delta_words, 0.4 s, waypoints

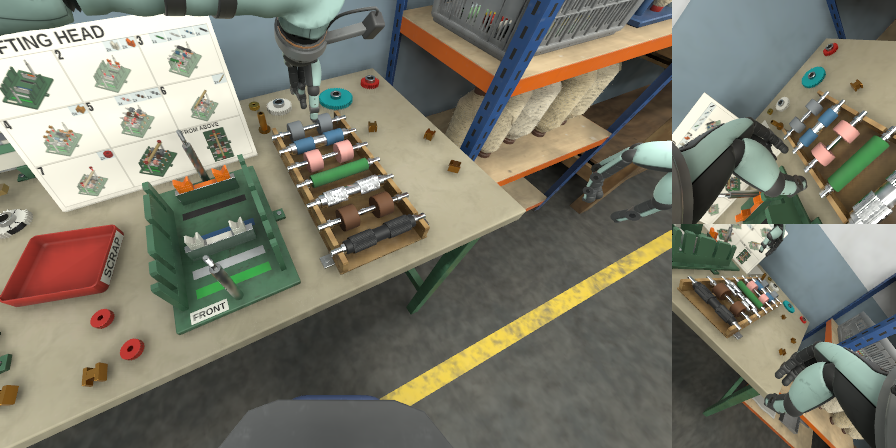R 348 272 215, 0 100 0, -41 0 91, 23, tips 13 22 105, 18 57 106, 3 57 105. L -48 268 419, 5 99 -13, 42 -14 -90, 23, tips 13 -14 105, 13 -64 105, 5 -37 62. Base. Head 0 42. Camera 460, 0 83 56, 100 0 0

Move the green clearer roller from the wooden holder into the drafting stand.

R right 0 open 1t501500500 L right 54 down 67 away 9 tipnear 1 tipright 1t500500500i500500500m500500499 B500500500 E500499
